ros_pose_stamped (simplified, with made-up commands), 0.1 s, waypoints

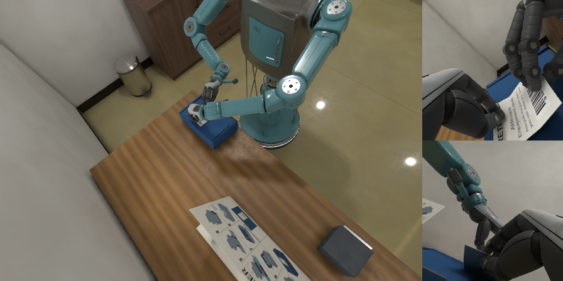R 496 -13 113, 73 50 -47, 55 0 84, 0, tips 15 40 123, 21 53 125, 4 53 124. L 576 -11 92, 5 -17 -98, -26 95 -18, 0, tips 13 -47 121, 21 -49 125, 3 -46 123. Base. Camera 825 551 960, -22 -43 -88, -74 66 -14
right_pose: {position: {x: 0.4957, y: -0.0131, z: 0.1126}, orientation: {x: 0.514, y: 0.688, z: 0.486, w: 0.165}}
right_gripper: {position: 0.0000}
right_thumb: {thumb_x: 0.0154, thumb_y: 0.0404, thumb_z: 0.1234}
right_index: {index_x: 0.0212, index_y: 0.0529, index_z: 0.1248}
right_middle: {middle_x: 0.0041, middle_y: 0.0531, middle_z: 0.1238}
left_pose: {position: {x: 0.5761, y: -0.0107, z: 0.0921}, orientation: {x: -0.135, y: 0.987, z: -0.090, w: 0.012}}
left_gripper: {position: 0.0000}
left_thumb: {thumb_x: 0.0131, thumb_y: -0.0467, thumb_z: 0.1213}
left_index: {index_x: 0.0207, index_y: -0.0493, index_z: 0.1247}
left_middle: {middle_x: 0.0028, middle_y: -0.0459, middle_z: 0.1227}
base: {forward: 0.0000, left: 0.0000, turn_left: 0.000}

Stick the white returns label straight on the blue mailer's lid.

right_pose: {position: {x: 0.4965, y: -0.0133, z: 0.1129}, orientation: {x: 0.514, y: 0.688, z: 0.483, w: 0.168}}
right_gripper: {position: 0.0029}
right_thumb: {thumb_x: 0.0154, thumb_y: 0.0384, thumb_z: 0.1234}
right_index: {index_x: 0.0212, index_y: 0.0564, index_z: 0.1248}
right_middle: {middle_x: 0.0041, middle_y: 0.0565, middle_z: 0.1239}
left_pose: {position: {x: 0.5751, y: -0.0090, z: 0.0828}, orientation: {x: -0.140, y: 0.986, z: -0.089, w: 0.009}}
left_thumb: {thumb_x: 0.0201, thumb_y: -0.0776, thumb_z: 0.1043}
left_index: {index_x: 0.0191, index_y: -0.0260, index_z: 0.1114}
left_middle: {middle_x: 0.0046, middle_y: -0.0382, middle_z: 0.1185}
base: {forward: 0.0000, left: 0.0004, turn_left: 0.000}
